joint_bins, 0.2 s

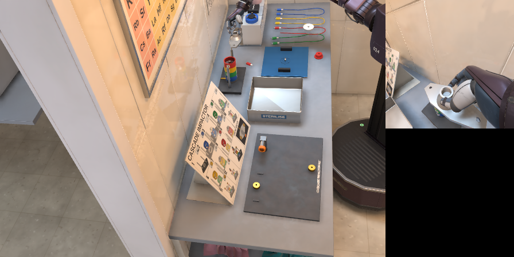R joints -34 111 9 60 -8 45 166, 521 -510 992, 28 62 -73, 91 -41 0, 13, tips 12 22 104, 12 56 105, 6 37 53, -9 36 47, -18 35 43. Torso joints 572. Base. Camera 1312 931 2142, -22 -65 -73, -87 46 -15

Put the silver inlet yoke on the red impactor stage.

118 130 134 124 133 128 126 0 128 128 128 128 128 128 128 128 128 128 128 128 128 128 128 128 128 128 128
